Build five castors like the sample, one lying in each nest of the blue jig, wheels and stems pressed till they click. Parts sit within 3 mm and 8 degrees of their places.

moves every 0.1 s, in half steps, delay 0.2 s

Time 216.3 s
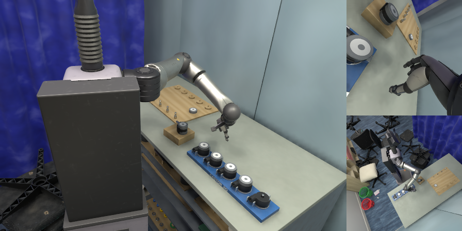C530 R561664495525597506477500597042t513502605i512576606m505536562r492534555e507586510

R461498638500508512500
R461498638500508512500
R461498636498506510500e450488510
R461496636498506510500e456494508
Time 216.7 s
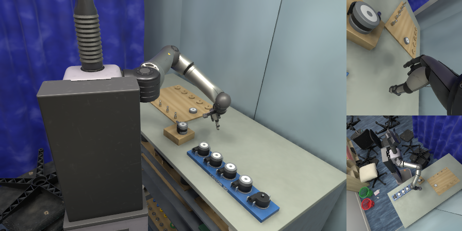C530 R555664518519598504481500598042t513502605i512576606m505536562r492534555e495581515

R461496636498506510500e464500506
R461496636500508510500e470506506
R461496636500508510500
R461498636500508510500
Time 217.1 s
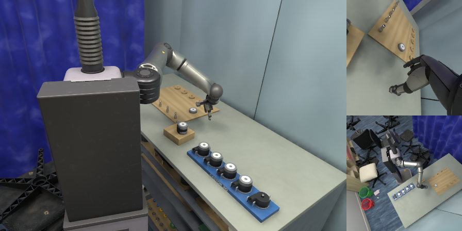C530 R548664540513599501485501599042t513502605i512576606m505536562r492534555e488579516

R461500636500506510500
R460502634500506510500
R462512628500506510500
R464522618500508510500
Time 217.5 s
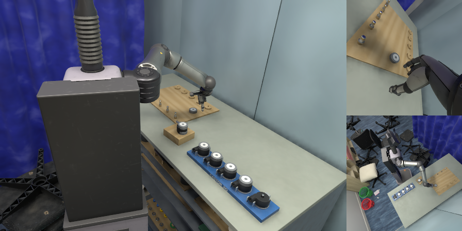C530 R542664562507600500489501599042t513502605i512576606m505536562r492534555e485582517

R474534586502506508500
R484540550502504506500
R494530518
R498516504
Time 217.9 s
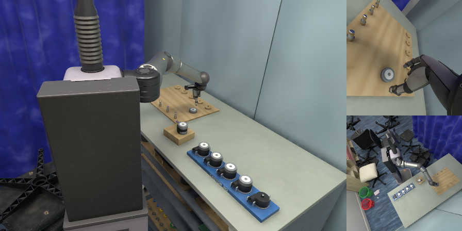C530 R536668582501600499492501600042t513502605i512576606m505536562r492534555e489590516

hold
hold
hold
hold
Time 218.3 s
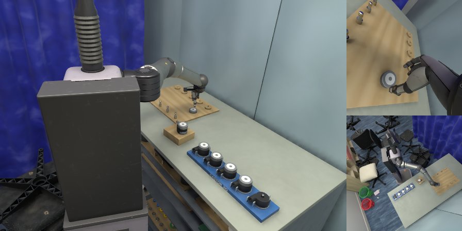C530 R535672585500600500493500600042t513502605i512576606m505536562r492534555e492595515

hold
R498498496
R500498494
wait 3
R498510496
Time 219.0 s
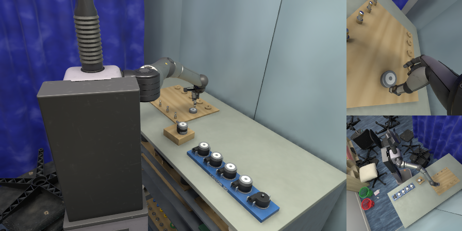C530 R535672584500600500493500600042t513502605i512576606m505536562r492534555e492595515

R496524496
R496544496
R498554496t499503500i500498500
R498552496t500503500i501497500
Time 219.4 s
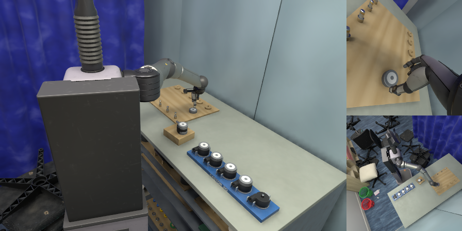C530 R535674584500600500493500600042t513502605i512576606m505536562r492534555e492596515

R500542498t500502500i501499500
R498524498t500504500i500496500
Rt500511500i500490500m500500498r500500498
R498502498t500502500i500498500m500500499r499500500
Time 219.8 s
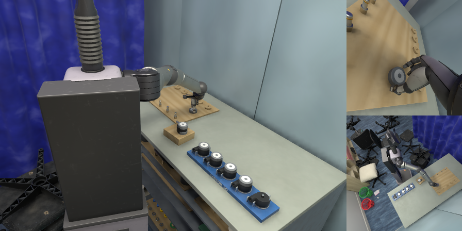C530 R535683584500600500493500600039t513504605i513574606m505536562r492534555e495603513

Rt500507500i500493500m500500498r500500499
Rt501512499i501488499m500500497r500500498
Rt501517498i501483498
Rm500500497r500500498
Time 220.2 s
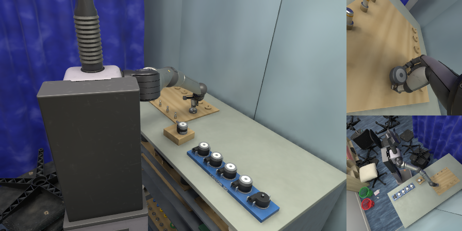C530 R535684584500600500493500600031t513510605i513569606m505537561r492534554e496604512

Rt501518497i502482497m500500497r500500498
Rr500500498
Rm500500497r500500498
Rr500500498
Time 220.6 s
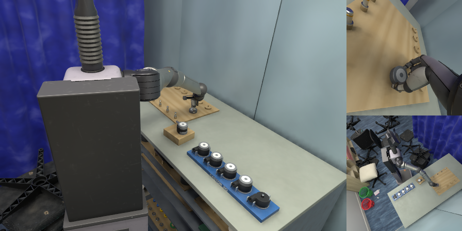C530 R535684584500600500493500600028t513511605i513568606m505537557r492534552e496604512

hold
R498488498m500501498r500501498
R498468498
R500440490
R504410476500504500500
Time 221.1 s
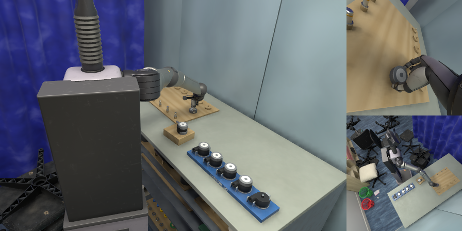C530 R535683584500600500493500600028t513511605i513568606m505537554r492534549e496604512

R512402450r500501499
R522414418500506500500
R530440388500506500500e468420506
R536466370500506500500e482446502
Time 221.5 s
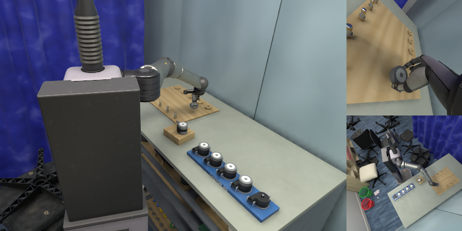C530 R536672581500600500494500600029t513511605i513568606m505538553r492535548e490593516

R537484362498506500500e496460498
R537494362498506500500
R537498360498506500500
R537500360498506500500
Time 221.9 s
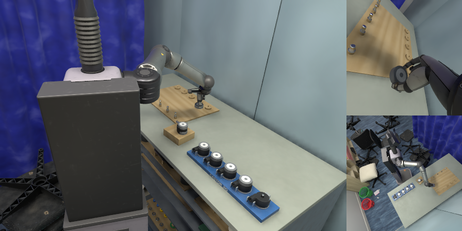C530 R541665562500600500497500600029t513511605i513568606m505538553r492536547e486581516

R537498360500506500500
R537498360
R537498362500506500500e548506488
R535498362
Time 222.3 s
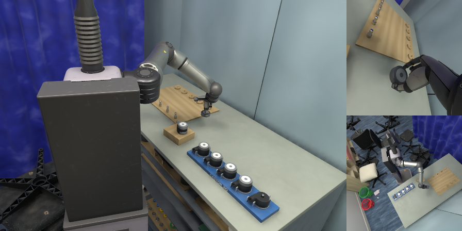C530 R548665540500600500501500600029t513511605i513568606m505538553r492536547e491578515

R535498362498506500500
R537498362498506500500
R537498362498506500500
R537500362500506500500
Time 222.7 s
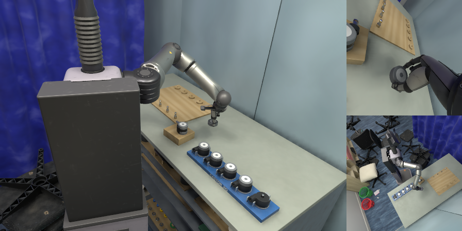C530 R554665518500600500504500600029t513511605i513568606m505538553r492536547e499579513

R537498362500506500500
R537498362500506500500
R535498360498506500500
R535498362498506500500
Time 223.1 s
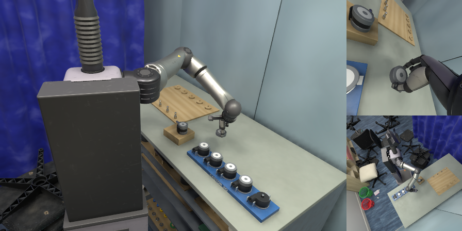C530 R561665495500600500507500600029t513511605i513568606m505538553r492536547e511582508

R535498362498506500500
R537498364500506500500
R537498362500506500500
R537498362500506500500
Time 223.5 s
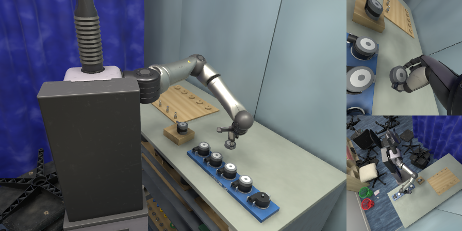C530 R567665473500600499511501599029t513511605i513568606m505538553r492536547e525586498

R535498362498506500500
R535498362t502518497
R535498364498506498500
R537498362500506498500
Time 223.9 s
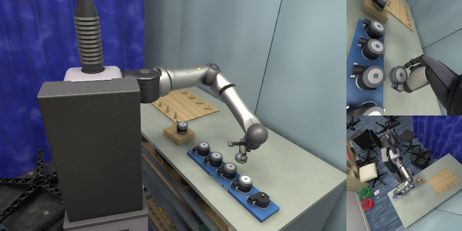C530 R574665451500600499514501599029t513511605i513568606m505538553r492536547e537589482

R535498364500506498500
R536500366498506500500
R530506386498506500500
R520516420
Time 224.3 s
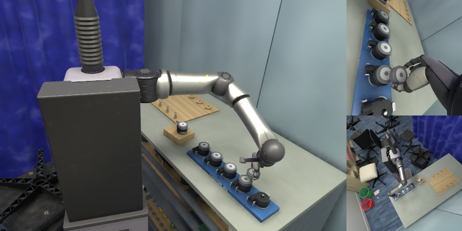C530 R581665428500600499517501599029t513511605i513568606m505538553r492536547e545590461

R510518454
hold
hold
hold
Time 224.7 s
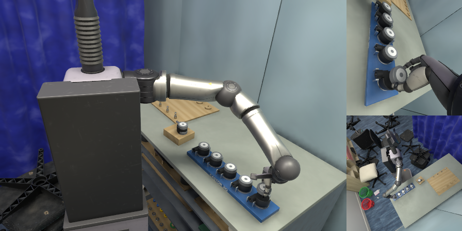C530 R585667413499600499519501598029t513511605i513568606m505538553r492536547e546590444

hold
hold
R498498502
R498498504
R498498506
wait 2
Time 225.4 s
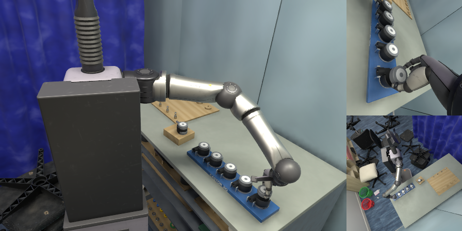C530 R585668412500600498519502598029t513511605i513568606m505538553r492536547e546590443

hold
R496504502
R496510502500500498500
R496518502
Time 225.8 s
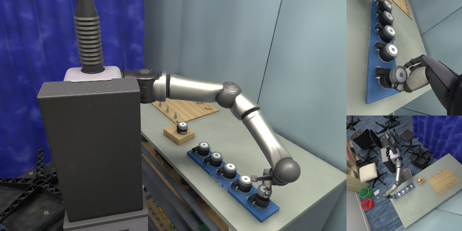C530 R585668412500600498519502598029t513511605i513568606m505538553r492536547e546590443

R496522500
R496520500
R498516500
hold
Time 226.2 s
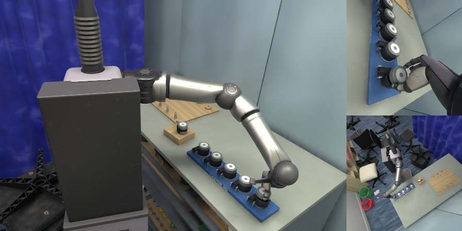C530 R585671412500600499519501598029t513511605i513568606m505538553r492536547e546591442

hold
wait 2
R498498502t501509499i500491499
R498500502t500501500i500499500
R498498502t500498500i500502500
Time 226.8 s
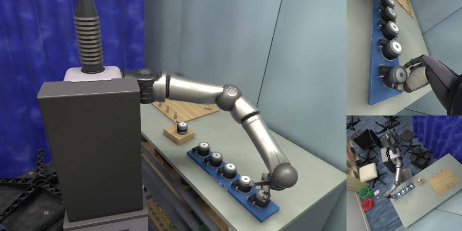C530 R585673412500600499519501598029t513511605i513568606m505538553r492536547e546592441

R496494502t500497500i501503500
R498480502500502500500t500496500i500504500
R498468502500506500500t499502500i499499500m500499509r500498508
R498460502500514500500t499508499i499493499m500499508r500498507
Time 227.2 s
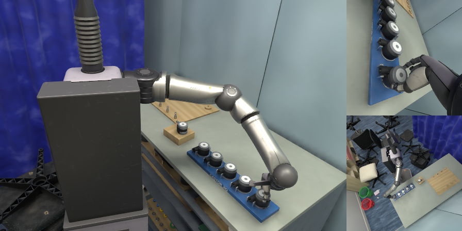C530 R585673412500600499519501598032t514509605i513570606m505538553r492536547e546592441

R498464502502524500500t500513499i500488499m500499504r500499504
R498476502502532500500t500505500i500496500m500500503r500500503
R500490502502534500500t500503500i500495500
R500500502502528500500t500502500i500496500
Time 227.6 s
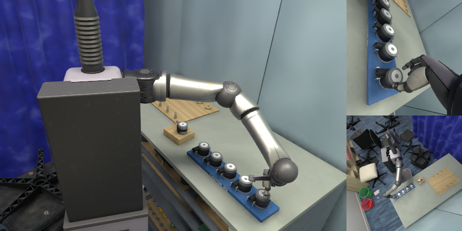C530 R585668413500600499526501597024t513514604i513565605m505536560r492534554e546590444

R498504502502522500500i500495500
Rt500503500i500496500
Rt500503500i500496500
Rt500503500i500495500
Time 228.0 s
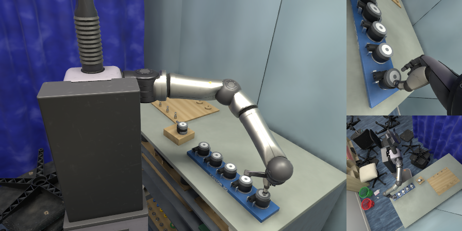C530 R586667413500600500541500591017t513518604i513560605m505536562r492534556e546590447

R498498502t500503500
Rt500504500i500496500
Ri500495500
Rt499504500i500495500
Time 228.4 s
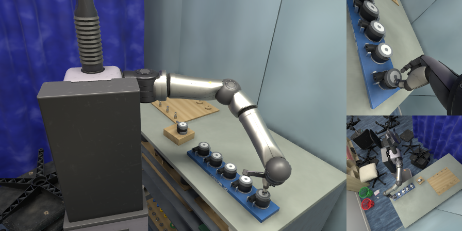C530 R585667413500600501544500590012t513521604i513555605m505536562r492534556e546590447

Rt499504500i500495500
Ri500495500
Rt500504500i501495500
Rt500504500i501495500
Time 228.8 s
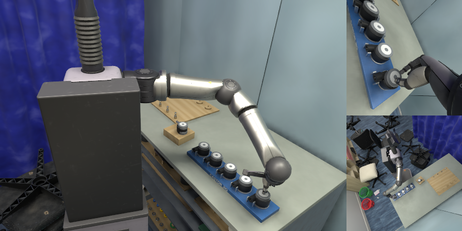C530 R585667413500600500544500590005t513525604i513550605m505536562r492534556e546590447

Rt500504500i501495499
Rt500504500
Rt500504500
Rt500504500i500499500
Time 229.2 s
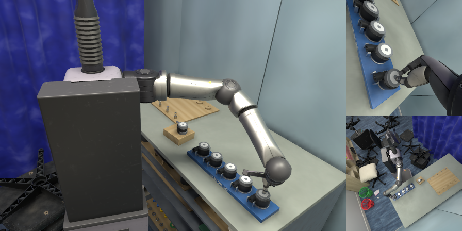C530 R585667413500600500544500590000t513530604i514545606m505536562r492534556e546590447

R498500502t500505500
R498508502t500503500i500499500
R498518502t501505498i501495498r500500499
R498524502t501505498i501495498m500500498r500500497
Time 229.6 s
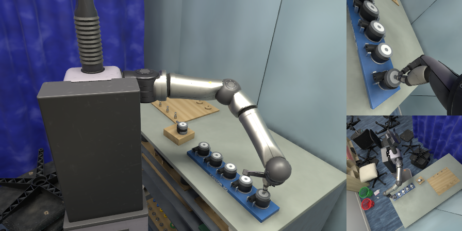C530 R585667413500600500544500590000t513533605i514543605m505536562r492534556e546590447

R498524502m500500497
R498522502
R498526502t501508497i501492497m500500498r500500498
Rt501511496i502488496m500500497r500500498
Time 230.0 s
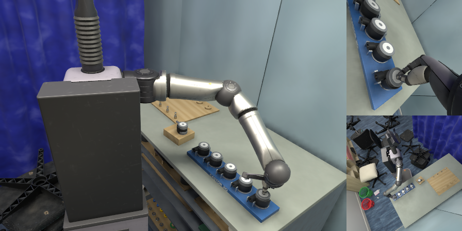C530 R585670413500600501544499590000t513534604i514543605m505536560r492534553e546590446

R500526502r500500498
Rm500500497r500500498
Rm500500497r500500498
hold
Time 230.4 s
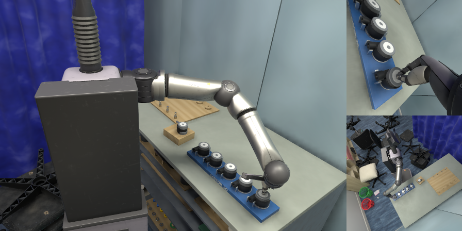C530 R585670412501600500544499590000t513535604i516542605m505536557r492534551e546590445

Rt500511496i499488495m500500498r500501498
R500516506
R502502504
R496488516500496500500m500501499r500501499
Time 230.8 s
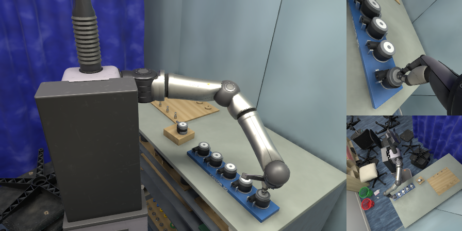C530 R585671412500600500544500590000t512536604i516542605m505536554r492534549e546591445

R480476538500488500500
R458472564500480500500t503512496m500501499
R440476586500474498500r500501499
R438492586500474500500
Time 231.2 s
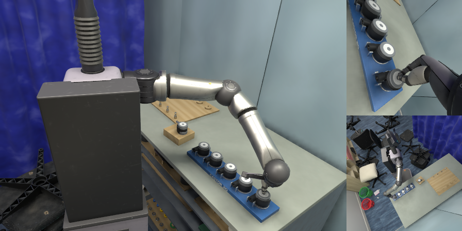C530 R585670414500600500542500591000t510535604i514541605m505537553r492536548e546590448

R452510570500478500500i502490496
R468522546500484500500t503511497
R482528526
R490528512t502504499i499496498
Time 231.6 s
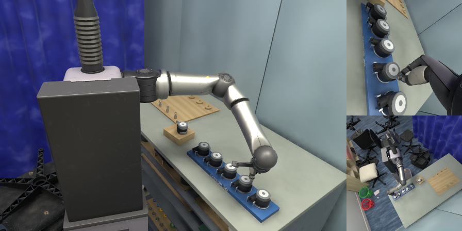C530 R576668427500600500529500596000t510535604i515541605m505538553r492536547e544590463

R496526504t502503499i498498499m500500502r500499502
R498526504t503507498i499493497m500499504r500498504
Rt505512496i501489495m500500502r500499502
hold
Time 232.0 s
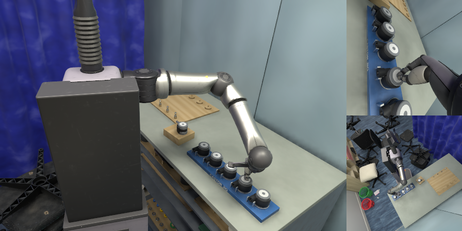C530 R574670430501600500526500597000t509536604i515541605m505538553r492536547e544590464

Rm500501498r500501498
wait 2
R502510504
R500496508500500502500
R486482528500492502500
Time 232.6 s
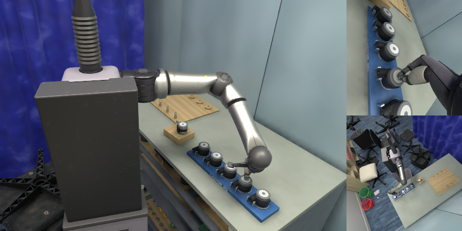C530 R573670430501600500525500597000t508536604i514541605m505538554r492536548e544590464

R468472552500484500500m500500499r500500499
R448472574500476500500
R438484586500474500500e464494588
R446502578500476500500
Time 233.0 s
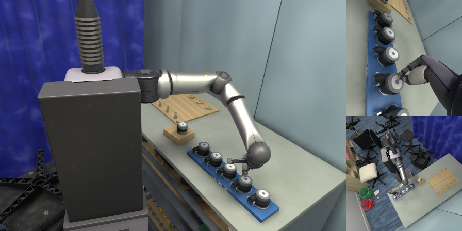C530 R571668435500600500520500598000t508537604i514541605m505538553r492536547e543591469

R460516560502482500500
R476524534500488500500
R488530518
R494528506500498500500t504504499i500496499r500501500
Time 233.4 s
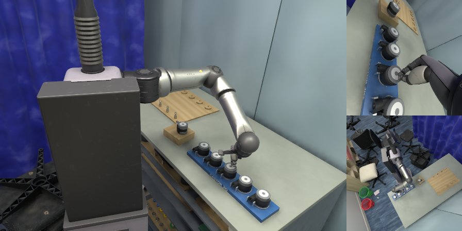C530 R563669447500600500508500600000t508537604i514541605m505538553r492536547e537590481

R498526502t504503499i501497499m500500501r500500501
Rt505507498i502493498m500499503r500499502
R500526504i501493497m500499502
Rt505503500i500497499m500499503r500499503
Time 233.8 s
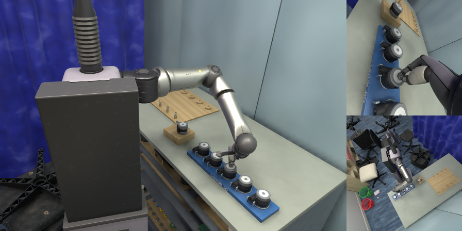C530 R562671447501600500506500600000t508537603i515541605m505538553r492536547e537590482

Rt505509498i500492497
Rt506512496i502489495m500501500r499500500
Rt506511497i502490496m500501498r500501498
R502516504t506504499i501496498m500500499r500500499
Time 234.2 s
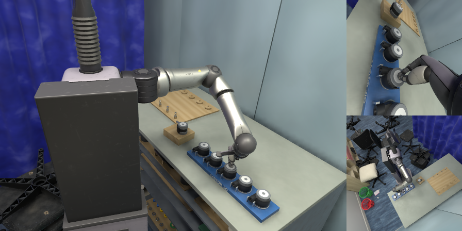C530 R562671447501600500506500600000t507537604i514541605m505537556r492535550e537590482

R502502504t506509497i501491496
R490488516500496502500
R476476538500488500500t506512496i502489496m500500499r500501499
R456472564500480500500m500501498
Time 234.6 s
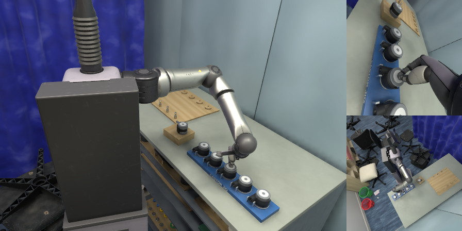C530 R562670448500600500506500600000t508537604i514541605m505537555r492535549e537590482

R442478582500474500500
R440494584500474500500t503496502i495505502m500500501r500500501
R452510570502478500500m500499504r500499503
R468520546502484500500m500499506r500498505
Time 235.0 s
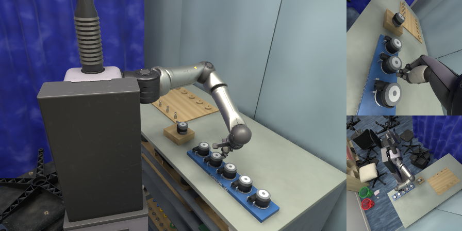C530 R555667458500600499495501600000t510542602i520535603m505538554r492536548e531590491

R482528524m500499506r500498505
R492530510r500499504
R496526504t505498501m500500503
R498526502i500503501r500500502
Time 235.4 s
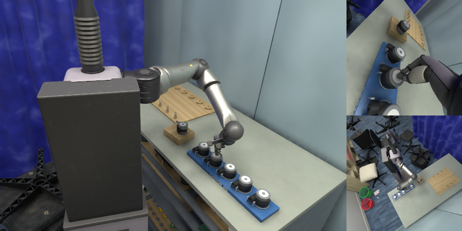C530 R550670465500600500487500599000t507539604i515539604m505536560r492534553e526589497

hold
Ri499502501
hold
hold
Rt507506499i501495498r500500499
